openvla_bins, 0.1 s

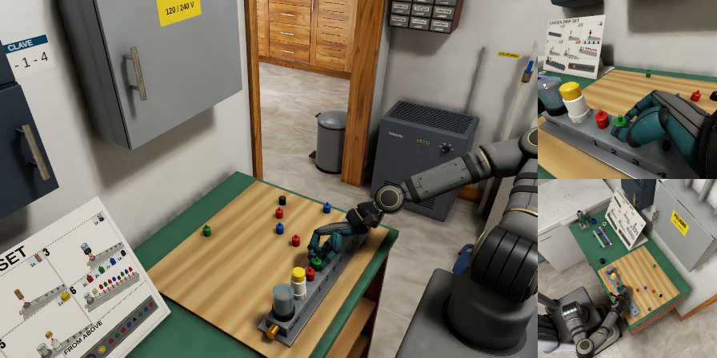R 112 191 942, -34 93 -10, -85 -26 46, 6, tips 19 26 104, 13 52 105, 6 38 53. Base. Camera 1579, -2 -82 -57

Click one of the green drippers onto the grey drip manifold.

128 128 128 128 128 128 0 128 128 128 128 128 128 128 128 128 128 128 128
